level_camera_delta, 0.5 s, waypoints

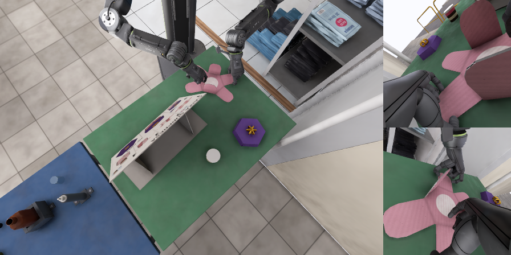R 42 826 502, -5 100 1, 97 5 -25, 44, tips 13 0 101, 13 78 102, 5 36 62, -8 34 55, -18 33 50. L 222 852 525, 0 100 1, -26 -1 97, 33, tips 12 -8 92, 12 -72 91, 5 -37 55, -8 -35 50, -18 -34 45. Base. Camera 1652, 2 96 29, 100 -2 0

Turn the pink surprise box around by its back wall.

R500514496500500500499t500499500i501500500m500501500r500500500l500500500 L500503501500500500485t502497501i500505500m500500500r500501500l500500500 B500500500
